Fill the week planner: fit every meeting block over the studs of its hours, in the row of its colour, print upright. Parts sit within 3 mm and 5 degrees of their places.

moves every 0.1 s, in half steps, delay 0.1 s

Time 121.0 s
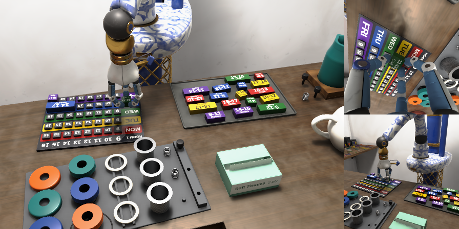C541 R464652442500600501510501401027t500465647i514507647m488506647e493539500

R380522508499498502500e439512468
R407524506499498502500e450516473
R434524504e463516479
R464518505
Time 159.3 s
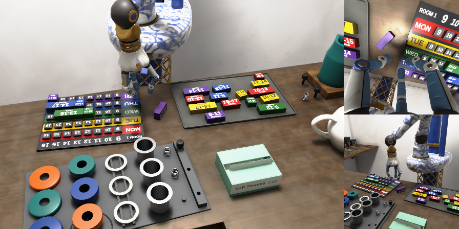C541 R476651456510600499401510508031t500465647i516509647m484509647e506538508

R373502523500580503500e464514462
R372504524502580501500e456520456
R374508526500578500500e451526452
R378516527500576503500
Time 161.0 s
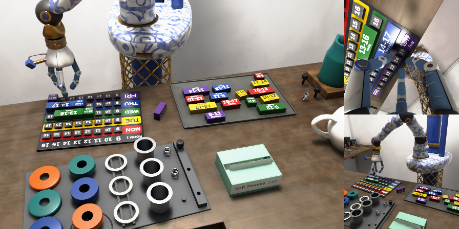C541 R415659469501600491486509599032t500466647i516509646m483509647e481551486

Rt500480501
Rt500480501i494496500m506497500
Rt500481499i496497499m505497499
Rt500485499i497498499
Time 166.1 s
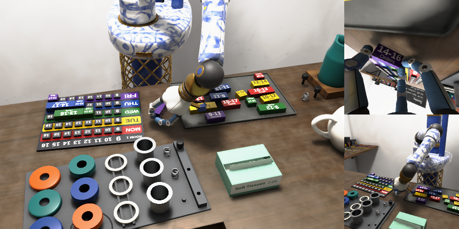C541 R491667443443579523462500407047t500424647i508505647m492505647e527576498

hold
hold
Rt500506501
hold
Rt500506500
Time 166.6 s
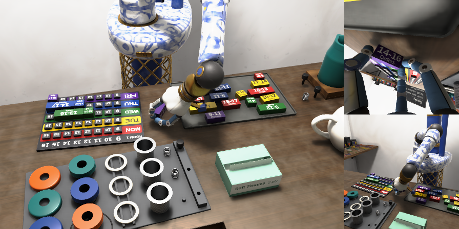C541 R491667443443579523462500407045t500427647i508505647m492505647e527576498

Rt500505500
hold
Rt500506500
Rt500506500i501499500m500499499
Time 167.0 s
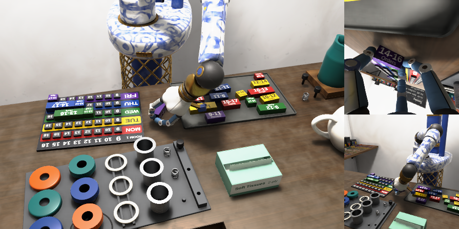C541 R491667443443579523462500407043t500432647i508506647m491505647e527576498

Rt500507500i501498500
Rt500508500i501497500m500497499
Rt500510501i501495500m500496499
hold
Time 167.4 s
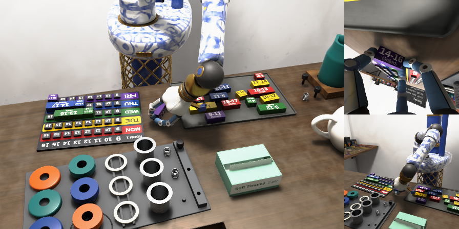C541 R491667443443579523462500407042t500435646i509506647m491506647e527576498

hold
R499498502499498494500
R499496502494496488500t500507500i499497498m500497500
R498492503492496481500t500510500i500497499m501496500
R498490503490494474500t500511500i501496498m501494499
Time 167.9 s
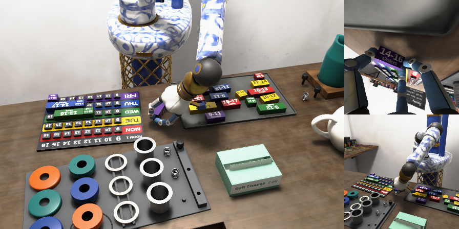C541 R491667443446582521464500407042t500435647i509507647m491507647e527573499

R498492503488494470500t500512500i500494498m502493498
R496494505489494469500t500511501
R495494504490494467500t500510501i498493498m503492497e459442504
R496496505490492467500
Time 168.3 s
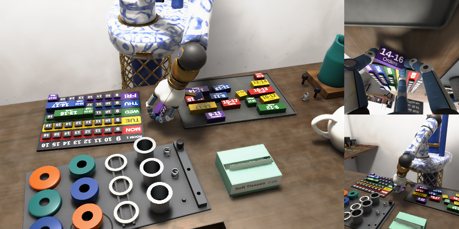C541 R491666443462591512467499406041t500437646i509507647m492507648e521559501

R495496504490492467500
R495498504490494467500
R496498502490494467500
R496498502492492468500
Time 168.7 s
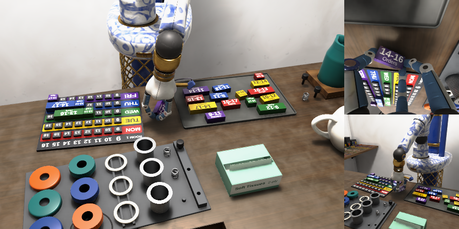C541 R490665444488599501473498404041t500436646i509507647m492507647e509547501

R495500504493492467500
R495502504493494467500
R494502501493494467500
R494502501494492465500
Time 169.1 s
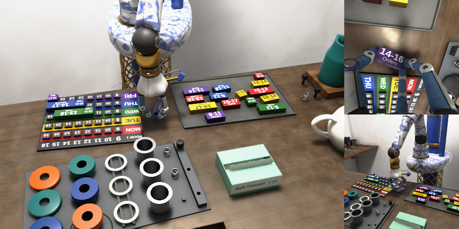C541 R490666444512599494477497403041t500436646i509507647m492507647e491540498

R494502501494492465500
R496504502494492465500
R496506502496492466500
R496506499497492468500
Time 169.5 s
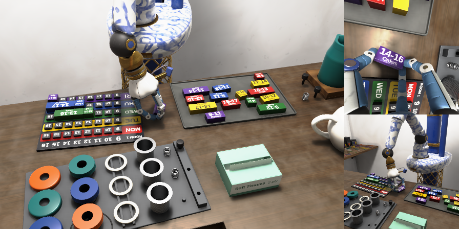C541 R490666444537592490483497402041t500436646i509507647m492507647e470540494

R498506499497494472500
R497506500497496478500e460522486
R499504502499496484500
R500504500500498490500
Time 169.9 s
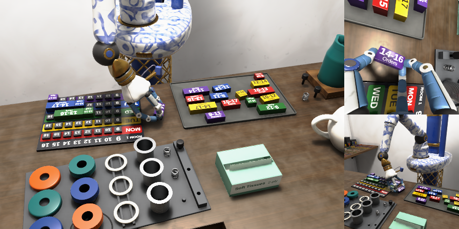C541 R490667444555583490486497401041t500436646i509507647m492507647e458545491

hold
hold
hold
Rt500494499i499497499
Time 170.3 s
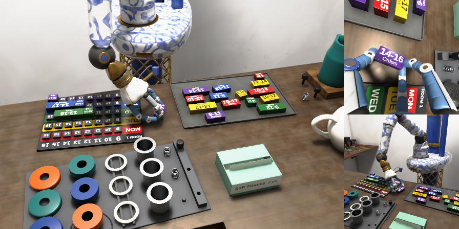C541 R490668444559580490487497401041t500436646i509507647m492507647e456547490

Rt500492498i499495499
Rt500491498i499494499
Rt500495499i499498500
Rt500500501i500501501
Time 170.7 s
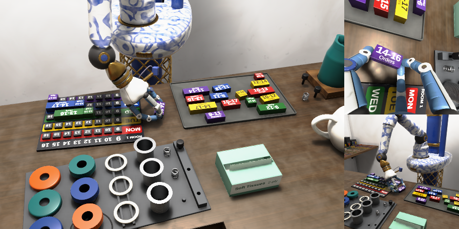C541 R490668444559580490487497401044t500426644i509502646m493501646e456547490

Rt500504503i500503501
hold
hold
Rt500496500
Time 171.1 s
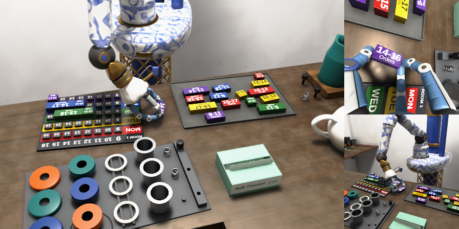C541 R490668444559580490487497401043t500427646i509504647m493502646e456547490

Rt500494499
Rt500492498
Rt500491496
Rt500496499
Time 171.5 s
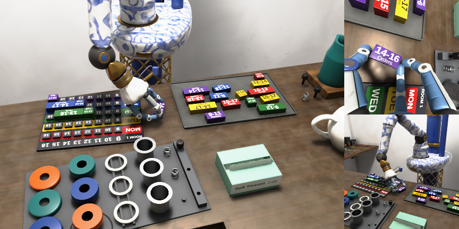C541 R490668444559580490487497401048t500420645i509504647m494500645e456547490

Rt500500501
R500498497t500504503
R499496494t500504502
R499492494t500503501
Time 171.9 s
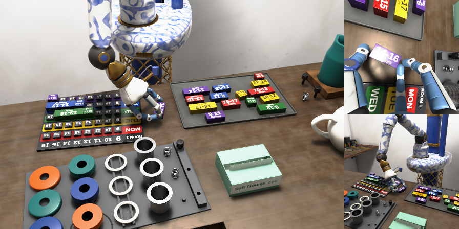C541 R490667444559580490487497401048t500419645i509504647m494500645e456547490

R500488497499500502500
R501480498501500508500
R503476500504500518500
R503478500505498526500
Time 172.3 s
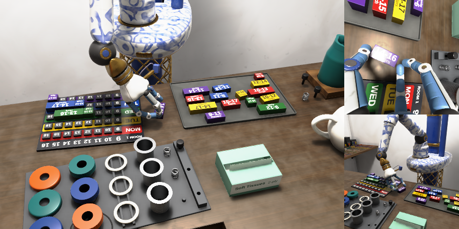C541 R489664443555583491487497401047t500421646i509504647m494500645e458544491

R503480500505498532500
R503486500504500534500t500501501
R503490500504500531500
R503494500503500525500t500501500
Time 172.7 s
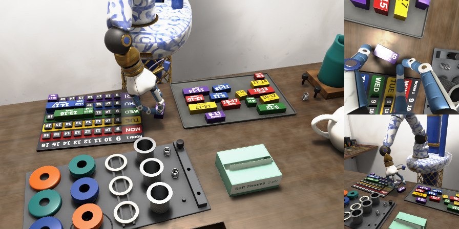C541 R490661443538592494488498401047t500421646i509504647m494500645e472538496

R501496498502500517500
hold
hold
hold
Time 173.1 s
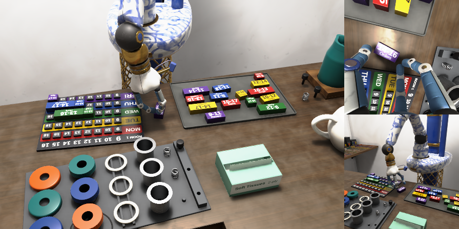C541 R489660443525597496488499401046t500422646i509504647m494500645e480537497

Rt500502500i503502500m499503501
Rt500511503m499505500
Rt500511503
Rt500511502i503502500m498503500
Rt500512502m497502500
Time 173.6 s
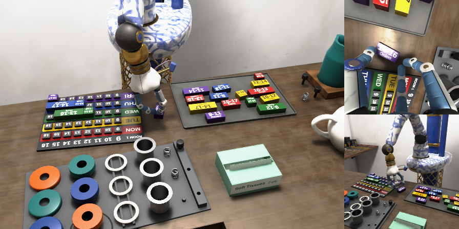C541 R490660443525597496489499401043t500432649i511506647m493504645e480537497

Rt500512501i503502500
Rt500512501i503502500m497502500
Rt500512501m497502500
Rt500511500i503502500m497502500
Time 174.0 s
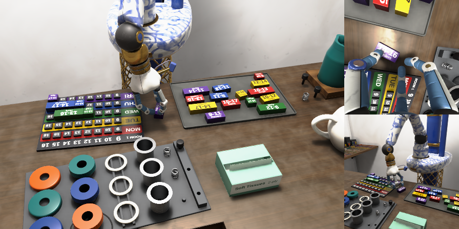C541 R490660443525597496489499401038t500447650i514508647m490506645e480537497

Rt500508499m496502500
Rt500505499i503502500m496502501
Rt500504498i503502499m495502501
Rt500504499i503502500m495503502
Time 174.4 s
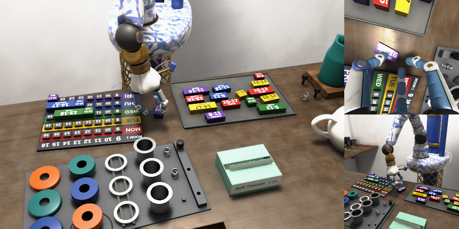C541 R490660443525597496489499401037t500457650i517510647m486508645e480537497

Rt500507497m495503501
R500500500500504500500
R500500503500514503500
R499498507504536505500
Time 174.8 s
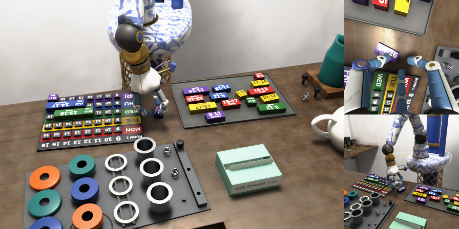C541 R489660443525597496486499401038t500464647i520511647m481511646e480537497

R500498513507560508500
R499500517510578510500
R498498519514588511500
R498498519515594509500
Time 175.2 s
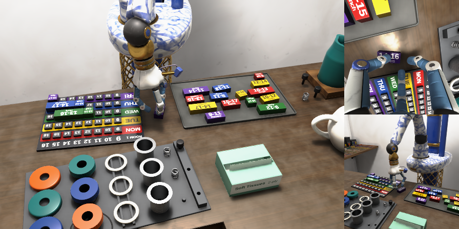C541 R489660446516598492441503420038t500465646i520511647m481511646e487536501

R498500519515594507500
R498500516516588502500
R496500515516580499500e543516506
R499500512511566499500e532514505
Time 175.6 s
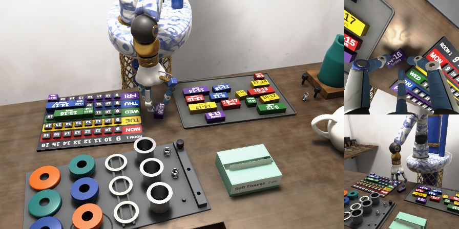C541 R489660450509600496403508477038t500465646i520511647m481511646e499537504

R499502507508546499500
R499504504506526499500
R499506502503512500500
R500506503
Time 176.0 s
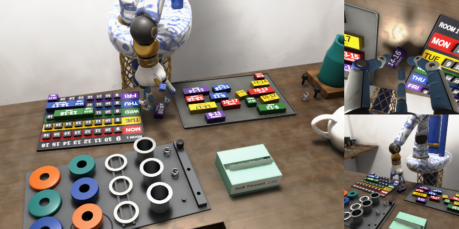C541 R488661452509600499401509508038t500465646i520511647m481511646e504540505

R499504502
hold
hold
R500500500
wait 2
R502504507500504500500
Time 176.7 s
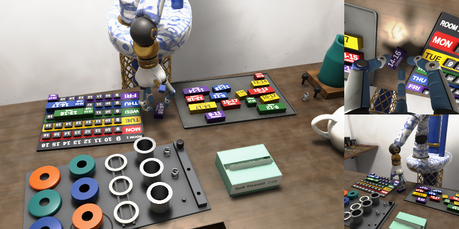C541 R488662452509600500401509509038t500465646i520511647m481511646e504540504

R506510512499508502500
R505516509
R502520504
R498518499
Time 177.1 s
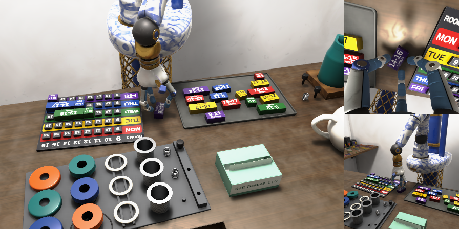C541 R489663453509600499401509512038t500465646i520511647m481511646e505541504

R500514500
R500508500
R500504500
hold
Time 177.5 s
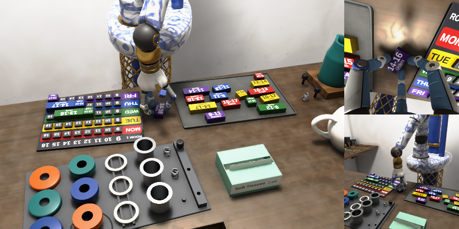C541 R489667453508600499401509512038t500465646i520511647m481511646e505542502

hold
hold
Rt500503500i497498500m503498500
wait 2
Rt500503500
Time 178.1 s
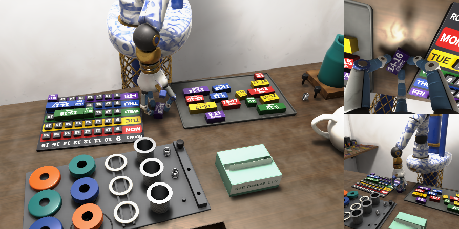C541 R489667453509600499401509512034t500466646i518511647m482510647e505542502

Rt500504500i498498499m502499500
Rt500506500i497498499m503498500
Rt500506500i496497499
Rt500506499i496497498m503497499
Ri496496498m502496498
Rt500505498i497495498
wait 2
R500488500
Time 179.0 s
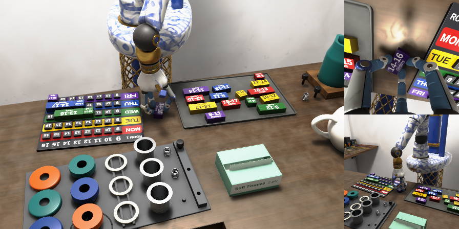C541 R489667453509600499401509512030t500468647i516510647m484510647e505542502

R497474500
R494462498500504500500
R485456493501510498500
R456456481500524500500
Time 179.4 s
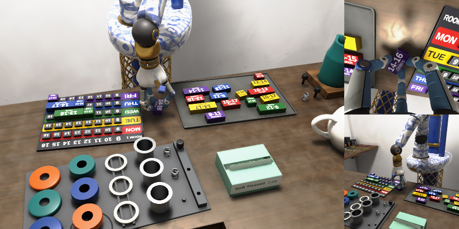C541 R489662453509600498401509513030t500468647i516510647m484510647e504540505

R425460472500540500500
R398466474500554500500
R382474482500562500500
R376484497500564500500e468508473
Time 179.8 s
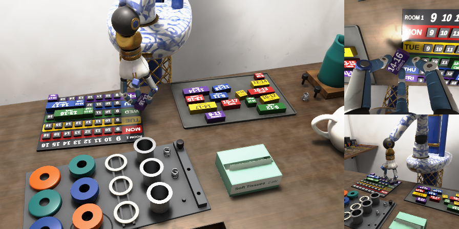C541 R473653449508600496409509541030t500468647i516510647m484510647e499537504

R375492511500564503500
R373500530500564503500
R369508545500564500500
R373514556500560500500
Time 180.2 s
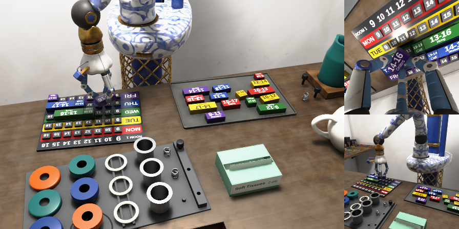C541 R445651452505600493440509579030t500468647i516510647m484510647e490539498

R385522563502554501500
R409524556500544503500e456518476
R434524545500532503500e468518480
R463518527502516501500
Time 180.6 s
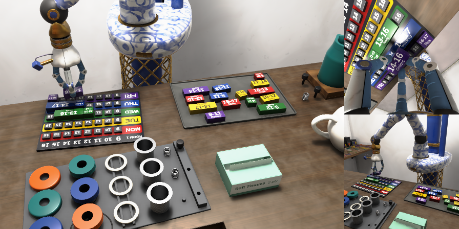C541 R420656465503600491478509597030t500468647i516510647m484510647e477542493

R483512512502506501500
R495506504
R500504500
hold
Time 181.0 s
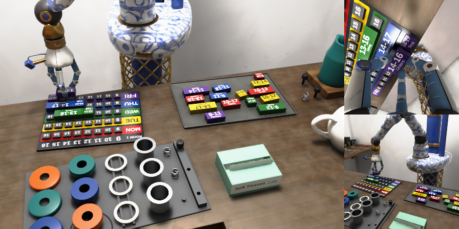C541 R415659469501600492486508599030t500468647i516510647m484510647e474544491

hold
hold
hold
hold
R500506503497502500500
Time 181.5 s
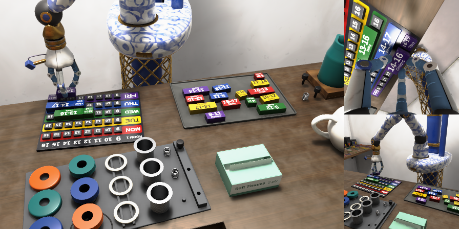C541 R415659469501600492485508599030t500468647i516510647m484510647e474544491

R500514503
R499514502
R497514500499500502500
R498510499
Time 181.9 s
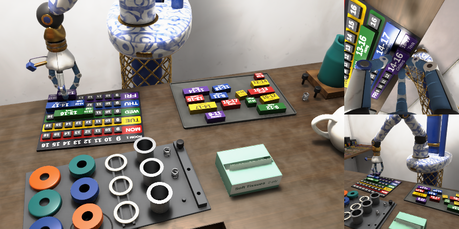C541 R415661469501600491486509599030t500468647i516510647m484510647e473545490

R498508499
hold
R500502500
hold
